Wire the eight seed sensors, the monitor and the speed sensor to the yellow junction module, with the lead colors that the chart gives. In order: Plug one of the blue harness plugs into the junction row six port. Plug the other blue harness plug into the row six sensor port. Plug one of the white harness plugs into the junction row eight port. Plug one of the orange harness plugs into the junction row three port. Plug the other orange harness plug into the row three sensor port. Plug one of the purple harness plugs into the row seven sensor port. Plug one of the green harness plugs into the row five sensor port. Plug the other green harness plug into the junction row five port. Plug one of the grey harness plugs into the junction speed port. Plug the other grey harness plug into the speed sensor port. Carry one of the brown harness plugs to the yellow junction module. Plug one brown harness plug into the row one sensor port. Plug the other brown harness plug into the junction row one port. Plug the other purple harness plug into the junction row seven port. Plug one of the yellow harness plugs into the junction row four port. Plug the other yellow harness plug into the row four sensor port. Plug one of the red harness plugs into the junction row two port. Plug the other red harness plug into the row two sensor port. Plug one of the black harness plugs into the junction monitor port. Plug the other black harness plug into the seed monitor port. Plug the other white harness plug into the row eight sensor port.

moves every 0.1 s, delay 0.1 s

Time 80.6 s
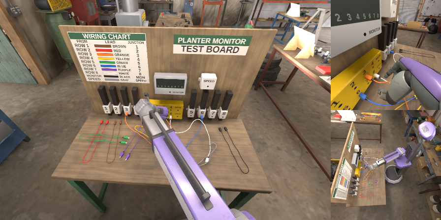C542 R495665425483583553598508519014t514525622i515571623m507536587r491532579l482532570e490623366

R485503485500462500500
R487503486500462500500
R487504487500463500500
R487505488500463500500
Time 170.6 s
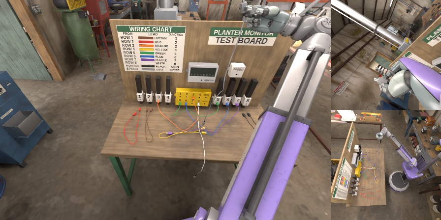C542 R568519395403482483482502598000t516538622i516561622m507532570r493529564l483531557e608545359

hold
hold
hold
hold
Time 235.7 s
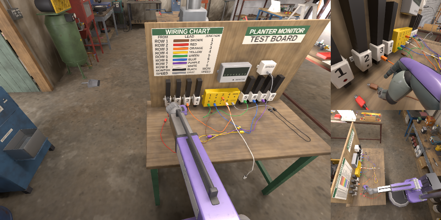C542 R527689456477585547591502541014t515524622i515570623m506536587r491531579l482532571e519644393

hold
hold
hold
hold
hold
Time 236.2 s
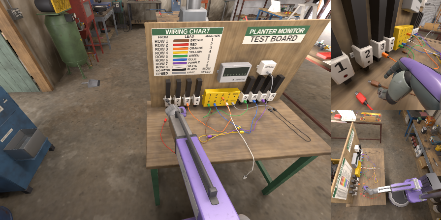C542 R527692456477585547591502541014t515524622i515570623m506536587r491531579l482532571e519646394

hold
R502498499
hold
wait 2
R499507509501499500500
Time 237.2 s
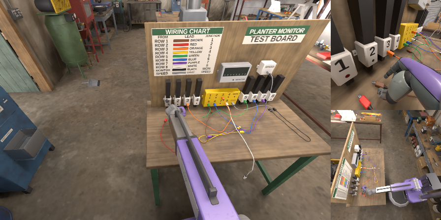C542 R526699463476585547590502543014t515524622i515570623m506536587r491531579l482532571e519652401

R500511503t500503500i500498500
R500505500t500507500i500495500
hold
R501500499t500506500i501494500
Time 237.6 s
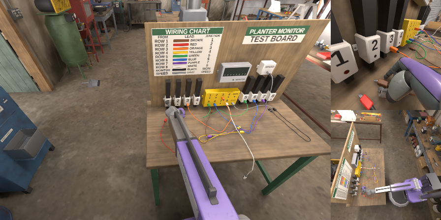C542 R526703464476585547590502543009t515528622i515567623m506536587r491531579l482532571e518655402

Rt500505499i501495499
Rt500505499i501495499
Rt499505500i500498500
Rt499499500i499506501
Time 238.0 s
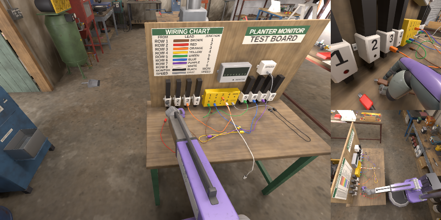C542 R526703464476585547590502543000t516534622i516562622m506536587r491531579l482532571e518655402

Rt501512495i501493498m500499498r500500497l501500499
Rt503527487i504476492m500498496r500499496l502499496
Rt505535481i507464485m500498496r500499496
Rt503526488i505473490m500498496r500499496l502499496
Rt501517493i503481494m500498496r500499496l502500496
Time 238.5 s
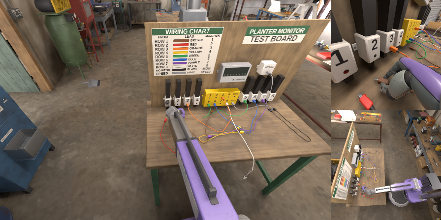C542 R526703464476585547590502543000t516538621i516562622m506535584r492530575l483531567e518656402

R500497499t501514495i502485496m500498496r500499496l501499496
R500491499m501499496r500499496l501499496
R500483497501500500500m501499496r500499496l501499496
R497468486504504502500m500499496r500499496
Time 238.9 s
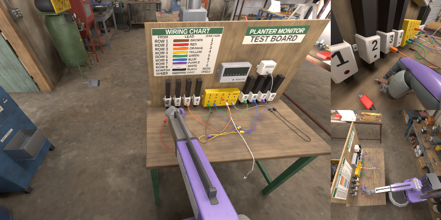C542 R526702464476585547590502543000t515538621i516562622m506533580r492529572l484530562e518654401

R493455473508508504500t502515494m500499496r500499496
R491448466511511504500t502517493i503483495m500499496r500499496l500501499
R490447464512512504500t503520490i504479493m500499496r500500496l500501499
R491447464513513504500t503523488i504475491m500500497
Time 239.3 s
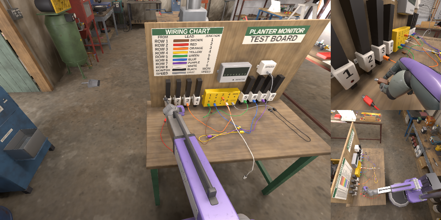C542 R523682454478577559595502532000t515538621i516562622m507532575r492528567l484530558e513639386

R491447463513513504500t504527486i504472489m500500497r500500497l500501499
R491446464513513503500t505529484i503468486r500500497
R491447465513513502500t507531482i502465483m500501498
R491447466513512501500t509531482i505465484
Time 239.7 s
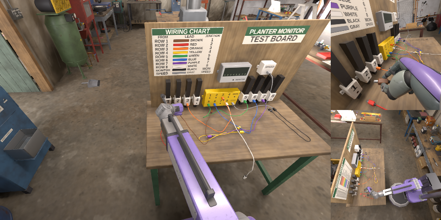C542 R519663441486566574599502517000t513539621i518562622m507532571r492528565l483531557e507630373

R491445467513512501500i506466485r500501498
R492444469512511501500
R492444470512511500500
R492445471512511499500
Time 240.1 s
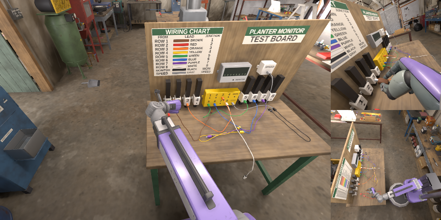C542 R516640428498552585600502501000t515539621i516562622m507533570r492529564l483531556e499617360

R492444471512511499500
R493444471511511499500
R493443471512511498500
R492444471512511498500
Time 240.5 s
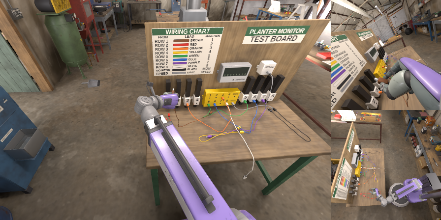C542 R513613414514536592599502484000t516539621i516562622m507533570r492529564l483531556e490601349

R492446472511510497500
R494458478509508498500
R497472486506506498500
R500485494
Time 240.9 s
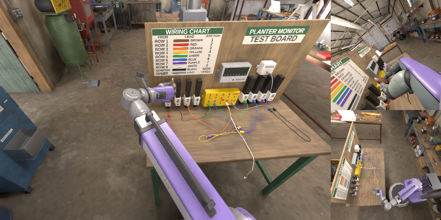C542 R510595405526524594596502473000t516539621i516562622m507533570r492529564l483531556e484592345

hold
R501499500501501500500t505528484i506469487
Rt504521490i504477492m500500499r499500498l501500500
Rt502513495i502485496
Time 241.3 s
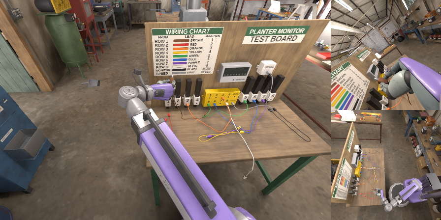C542 R510591403529521593595502470000t516539621i516562622m507533570r492529564l483531556e483591344

hold
Rr500500499l500500501
hold
hold
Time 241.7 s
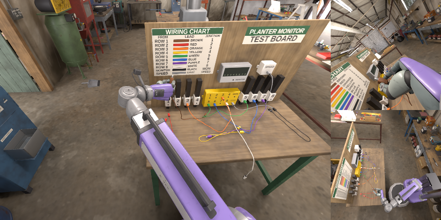C542 R510591403529521593595502470000t516538621i516562622m507533570r492529563l483531556e483591344

hold
hold
hold
hold
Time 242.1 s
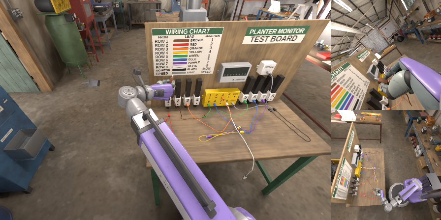C542 R510591403529521593595502470000t516538621i516562622m507533570r492529563l483531556e483591344

hold
hold
hold
hold
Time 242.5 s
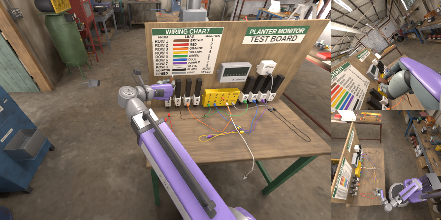C542 R510591403529521593595502470000t516538621i516562622m507533570r492529563l483531556e483591344

hold
hold
hold
hold
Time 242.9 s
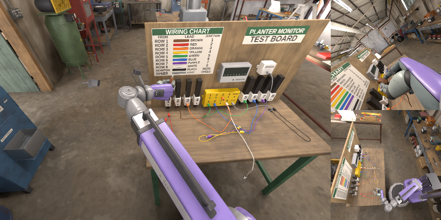C542 R510591403529521593595502470000t516538621i516562622m507533570r492529563l483531556e483591344

hold
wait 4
R509498497501503500500
R518496495503506499500
R529494492505510498500
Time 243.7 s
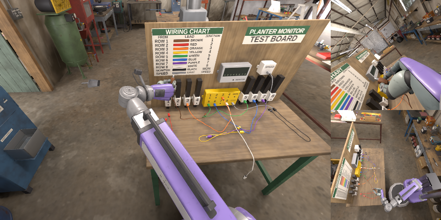C542 R512591402532520593594502467000t516538621i516562622m507532570r492529563l483531556e483591345

R536493490506514498500
R538492489506515498500t502517493i503483495l501500501
R539491489506515497500t502520491i503479494
R538488489505515496500t503523489i504476492
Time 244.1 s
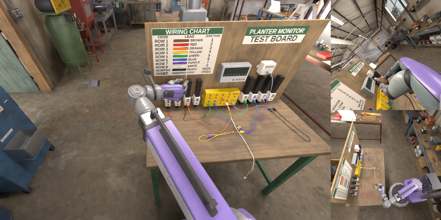C542 R526588398549512587587502451000t516538621i516562622m507532570r492529564l483531556e489592347

R536485489505514497500t503526486i505472489
R533479489504511497500t504530483i506469487
R529474489503507497500t504532481i506466485
R524467489503503498500
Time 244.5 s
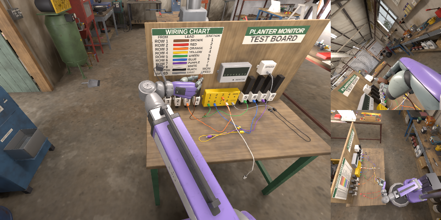C542 R541580393563504578578502437000t516538621i516562622m507532570r492529564l483531556e497590350

R519463490502500499500
R514461491501498499500
R511460492500496499500
R510459492501495500500
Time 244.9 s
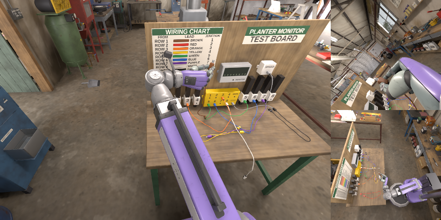C542 R548565390562502578578502438000t516539621i516562622m507532570r492529564l483531556e504579347

R509461491501495500500
R508469493501496499500
R506479495
R503488498500499499500
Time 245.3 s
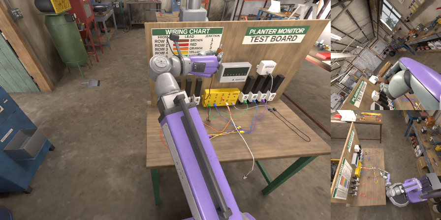C542 R551551387557502582582502443000t516539621i516562622m507532570r492529564l483531556e507567342

hold
hold
R501500500501500500500
hold
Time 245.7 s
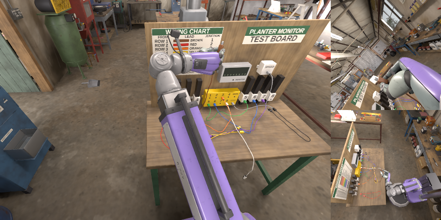C542 R551549386557501582582501443000t516539621i516562622m507532570r492529564l483531556e508565342

hold
hold
hold
hold
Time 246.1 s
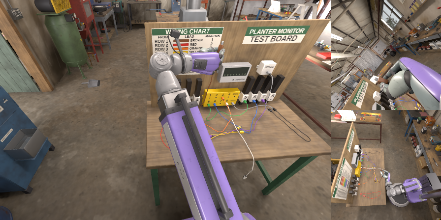C542 R551549387557501582582502443000t516539621i516562622m507532570r492529564l483531556e508565342

R501501500
hold
hold
R502499499
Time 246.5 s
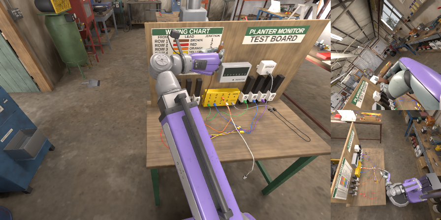C542 R551549387557501582582502443000t516539621i516562622m507532570r492529564l483531556e508565342

hold
hold
hold
hold
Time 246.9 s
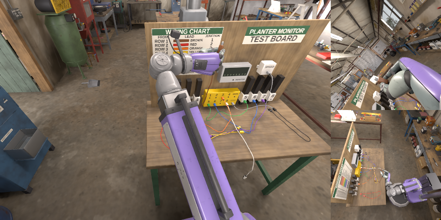C542 R551549386557501582582502443000t516539621i516562622m507532570r492529564l483531556e508565342

hold
hold
R494500505
R485500511
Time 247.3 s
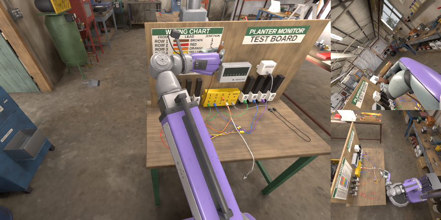C542 R551549387557501582582502443000t516539621i516562622m507532570r492529564l483531556e508565342

R473501519
R465501525t505528485i506468487
R461501528t504523489i505473490l501500500
R461502528t504526486i506470488
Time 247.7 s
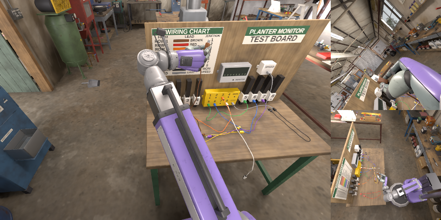C542 R536550397557501582582502443000t516539621i516562622m507532570r492529564l483531556e495564352

R460504527499499501500t504529484i506467486
R462508524498498501500t504531482i507465484
R468520513496496502500l500500501
R476533502494495504500
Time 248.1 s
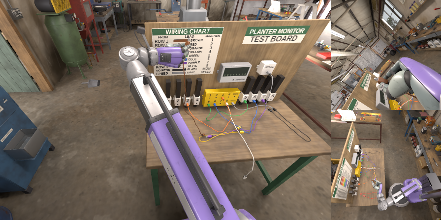C542 R520554406555504583583501445000t516539621i516562622m507532570r492529563l483531556e482566360

R483541492493494505500
R488544487492493505500
R491545485491493505500
R492544486491493505500
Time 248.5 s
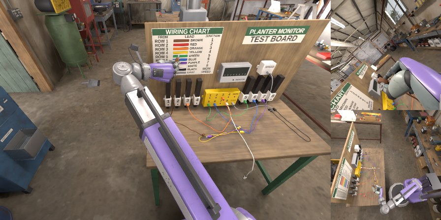C542 R514570403548514586587501451000t516538621i516562622m507533570r492529564l483531556e479574355

R493545490491493505500
R494546494491493505500
R496547499490494504500
R498547503490494504500
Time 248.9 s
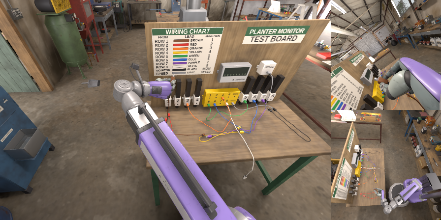C542 R510590400538528588592501460000t516538621i516562622m507532570r492529564l483531556e479586347

R499546506490493504500
R499547507490493504500
R499547507490493503500
R499546508491493503500
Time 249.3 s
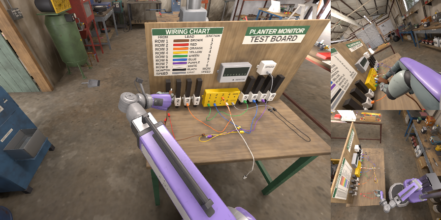C542 R508611402529541587595501468000t516538621i516562622m507532570r492529564l483531556e482597346

R499546508490493503500
R499544508490494503500
R500532509493496502500
R502521513495497501500
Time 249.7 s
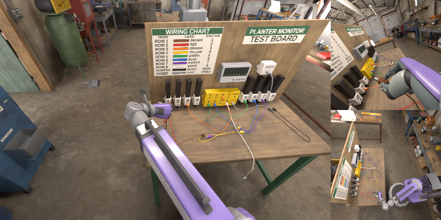C542 R507631406520553583597500477000t516538621i516562622m507532570r492529564l483531556e484609348

R503524525493496501500
R504533537490495500500t504528485i506469487
R504539544489495500500t504531482i507465484
R504540545490495499500
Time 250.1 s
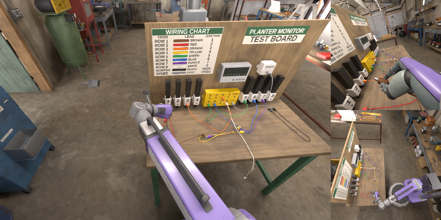C542 R508645420515563576599498483000t516538621i516562622m507532570r492529564l483531556e486618362

R504540544490495499500
R503540544489495499500
R503540545489495499500
R504540545490495499500
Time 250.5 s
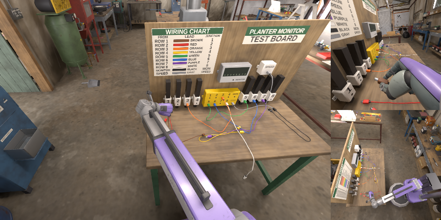C542 R509663439511574567599494490000t516538621i516562622m507532570r492529564l483531556e486629382

R504540545490495499500
R504539545489495498500
R504539544491495498500
R504536542493495499500
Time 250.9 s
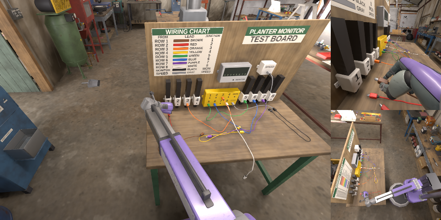C542 R510679455509582557600491497000t516538621i516562622m507532570r492529564l483531556e487638398

R502524531
R501509517
R500500506500499500500
Rt503524488i505473490l501500500
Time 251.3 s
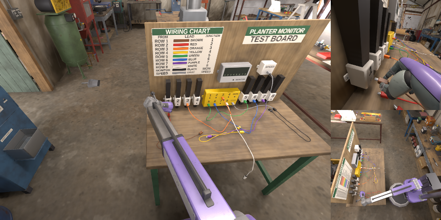C542 R511688466508584553599490502000t516538621i516562622m507532570r492529564l483531556e488646412

Rt501516493i503481494l501500499
Rt501513495i503485496l501500500
hold
hold
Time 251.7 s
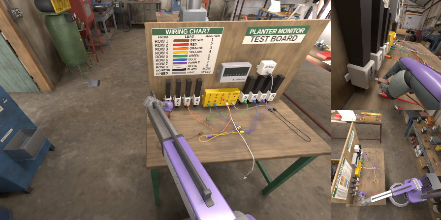C542 R510688466507584553599490502000t516537622i516562622m507532570r492529563l483531556e488646412

R501498499
R501497498
hold
hold
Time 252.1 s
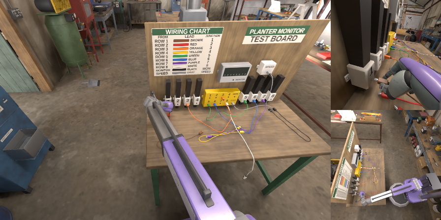C542 R510687466508584553599490502000t516537622i517562622m507532570r492529563l483531556e488645412

hold
R500500500502500500500
R499501500503500500500
R499501501
R500499503
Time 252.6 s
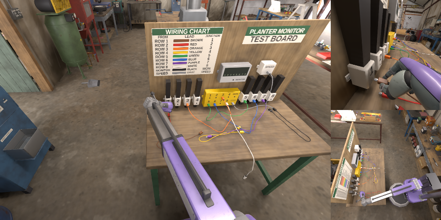C542 R510688466508583555599490502000t516537622i517562622m507532570r492529563l483531556e488646412

R500498504
R500499504
R501499504t503515494i501485496l501500501
R501499505
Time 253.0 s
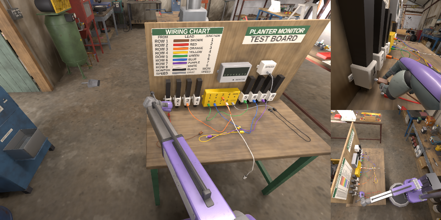C542 R510688468508583555599490502000t516537622i517562622m507532570r492529563l483531556e487647413

hold
Rt504519492i503482495
Rt504522490i503478493
Rt505526487i504475490l500500501
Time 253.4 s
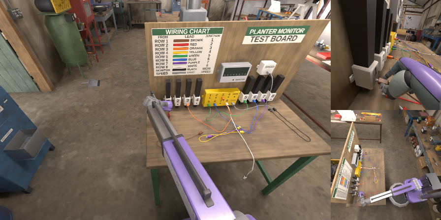C542 R510688469508583555599490501000t515537622i517561622m507532570r492529563l483531556e487647415

R500499501501501500500t506531483i506470487
R500499501501503500500t507533480i507467485
R499499501500506500500t507533481
R499499502500506500500
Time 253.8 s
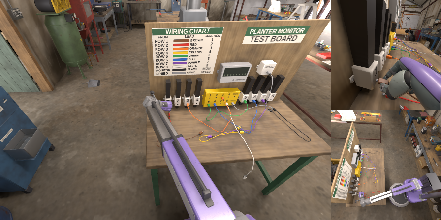C542 R509688470510583555599490497000t515538621i516561622m507533570r492529563l483531556e485647416

R500499504500504501500
R500500505500504502500
R500500506500504503500
R500500506500504504500
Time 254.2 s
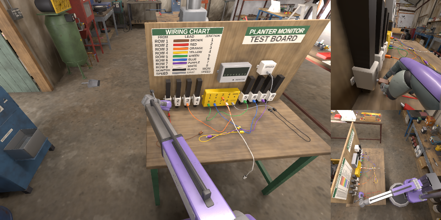C542 R509688471512583554599491491000t514539621i516562622m507533570r492529563l483531556e484646419

R501500507500503506500
R501500507500502507500
R501500508501502508500t510530482i507465484
R501500508501501509500
